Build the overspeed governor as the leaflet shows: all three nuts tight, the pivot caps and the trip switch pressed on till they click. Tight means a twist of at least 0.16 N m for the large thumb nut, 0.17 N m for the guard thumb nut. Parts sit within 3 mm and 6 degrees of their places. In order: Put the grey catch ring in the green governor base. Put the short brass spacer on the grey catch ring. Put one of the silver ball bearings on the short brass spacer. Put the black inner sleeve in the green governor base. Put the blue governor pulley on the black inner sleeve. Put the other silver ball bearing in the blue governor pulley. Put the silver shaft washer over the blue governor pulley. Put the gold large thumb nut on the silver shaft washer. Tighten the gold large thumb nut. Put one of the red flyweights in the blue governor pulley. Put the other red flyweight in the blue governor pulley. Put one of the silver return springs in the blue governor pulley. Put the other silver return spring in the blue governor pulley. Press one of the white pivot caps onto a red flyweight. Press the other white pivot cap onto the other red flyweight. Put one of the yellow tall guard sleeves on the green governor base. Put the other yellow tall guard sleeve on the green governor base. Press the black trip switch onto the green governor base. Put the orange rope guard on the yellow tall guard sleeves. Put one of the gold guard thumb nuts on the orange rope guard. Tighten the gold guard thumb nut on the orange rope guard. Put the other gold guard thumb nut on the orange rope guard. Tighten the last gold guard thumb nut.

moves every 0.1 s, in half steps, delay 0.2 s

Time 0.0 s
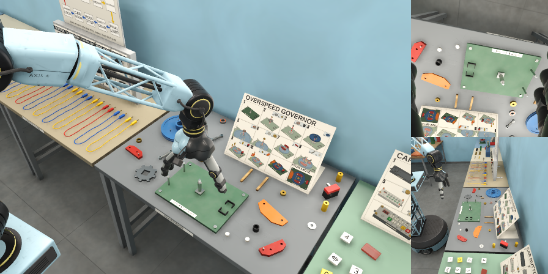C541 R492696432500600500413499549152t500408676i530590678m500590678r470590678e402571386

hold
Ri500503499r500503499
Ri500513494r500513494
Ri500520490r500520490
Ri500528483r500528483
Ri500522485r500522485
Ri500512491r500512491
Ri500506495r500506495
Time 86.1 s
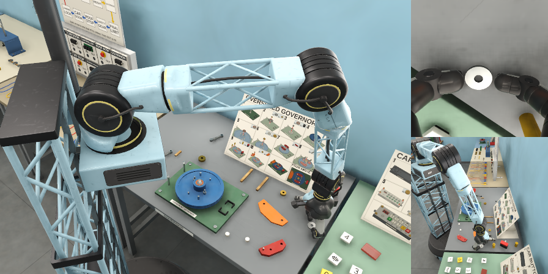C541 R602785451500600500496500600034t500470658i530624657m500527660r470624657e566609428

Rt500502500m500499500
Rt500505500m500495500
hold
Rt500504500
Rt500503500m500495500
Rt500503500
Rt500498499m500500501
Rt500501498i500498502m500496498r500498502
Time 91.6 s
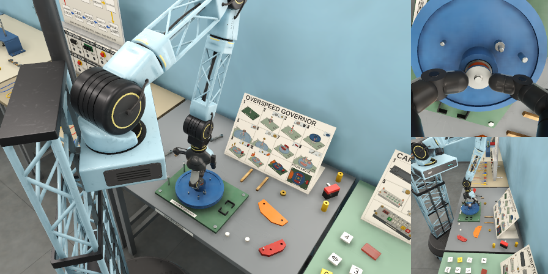C541 R493764489500600501530499595022t500475658i530599675m500521660r470595676e516586521

R500508500
R500512500
R500512500
hold
hold
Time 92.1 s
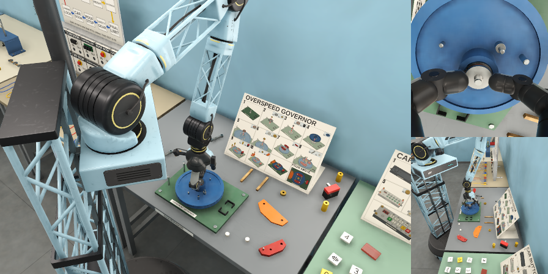C541 R493765489500600501530499595022t500475658i530599675m500521660r470595676e516588521

hold
R501500498t500505497m500493497
Rt500500499m500499500
Rt500499500m500501500
hold
Rt500498500m500502500
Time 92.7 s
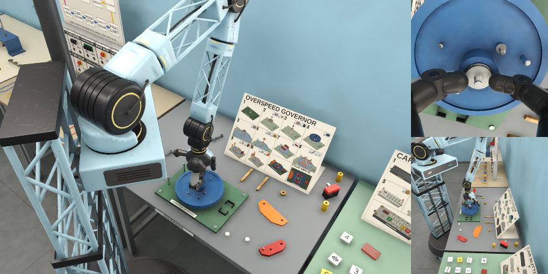C541 R494766489500600501530499595023t500475658i530599675m500521661r470595676e516589521

Rt500497500i500509495m500504500r500510495
Rt500495500i500515491m500506500r500517491
Rt500497500i500518488r500517490
Ri500515489r500516489
Rr500514489
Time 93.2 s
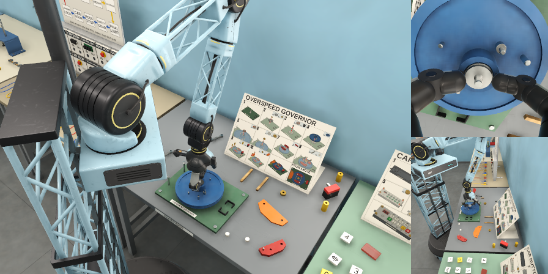C541 R494766489500600501530499595031t500471658i530609669m500526660r470607670e516589521

Ri500507494r500511492
Ri500504496r500507495
Ri500503497
Ri500504496
hold
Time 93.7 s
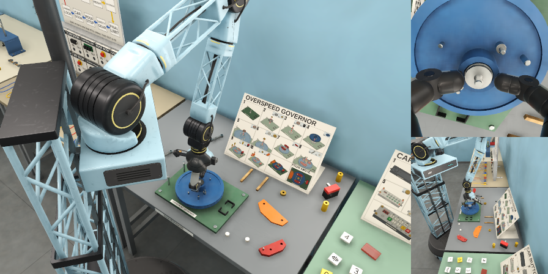C541 R494766489500600501530499595034t500470658i530621660m500527661r470625657e516589521

Rr500501499
hold
R499498502t500499500m500501500
R500486509500494500500t500497500m500503500r500502498
R499470522500488500500
R499460546498474499500
R499460570498462499500
R501474590498452499500r500503497
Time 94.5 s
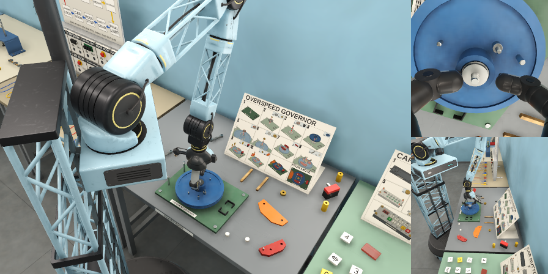C541 R494764491500600501526499596038t500468658i530621660m500530661r470623659e514585521

R503494600498450499500
R504516603500450500500
R504532603500454500500
R502544597500456500500
R502550593500456500500
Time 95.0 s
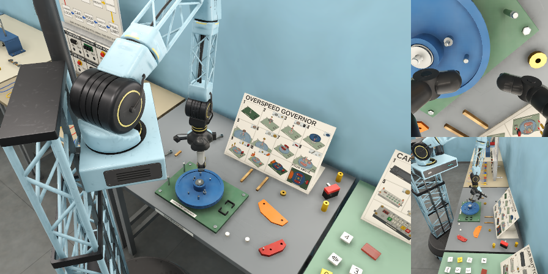C541 R494760512500600500488500599040t500467658i530621660m500530661r470622659e497576529

R504552583500458500500
R506550570502464501500
R503544552503474499500
R501534531503484499500
R498520514
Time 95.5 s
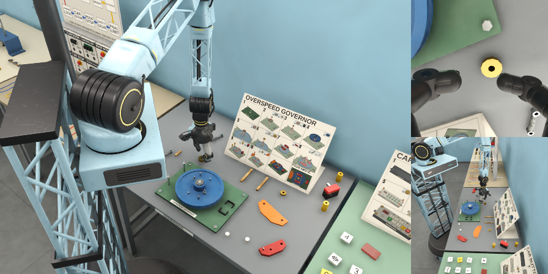C541 R495772534500600499452501588040t500467658i530621660m500530661r470622659e492587536

R501506503
hold
R501498498500500500500
hold
hold
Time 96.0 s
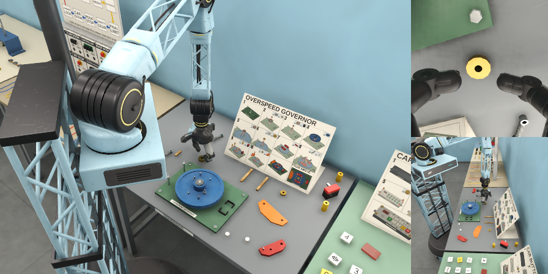C541 R495777539500600500446500584040t500467658i530621660m500530661r470622659e491592537

R499520497
R499538497
R499544497
R500532500
R498518499
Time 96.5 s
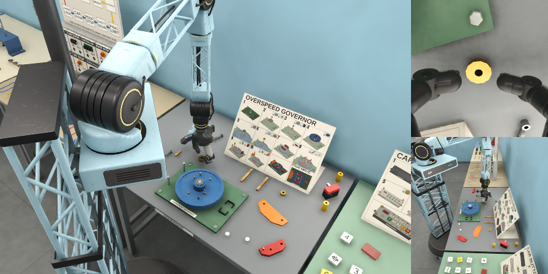C541 R495781538500600500446500584040t500467658i530621660m500530661r470622659e491596538

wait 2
Rm500501500
hold
Rt500504500i500503497m500496500r500502498
Rt500506500m500495500
Rm500495500
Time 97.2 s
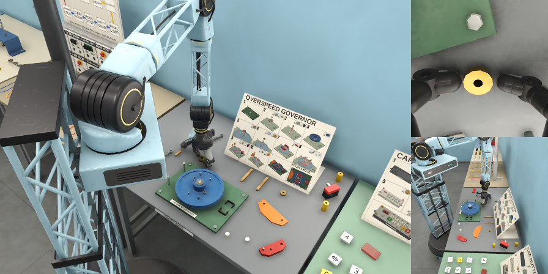C541 R495785539500600500446500584040t500467658i530621660m500530660r470622659e491600539

Rt500504500m500495500r500503497
Rt500498500m500495500
Rt500498500m500499500
Rt500503498i500502498m500494497r500502498
Rt500509496i500499501m500488494r500498501
Rt500511495i500495504m500482491r500495504
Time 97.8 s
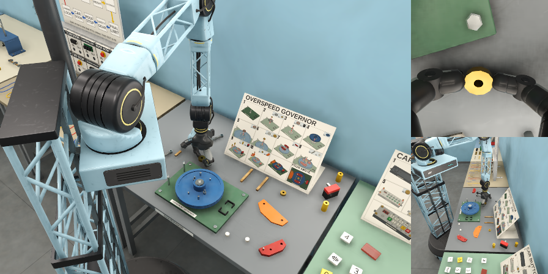C541 R495785539500600500446500584030t500471658i530621661m500524660r470621660e491600539

R501500498i500492506m500484492r500493506
Rt500512495i500491507m500482491r500492506
Ri500492506m500482492
Ri500492506r500492505
Ri500492506r500492506
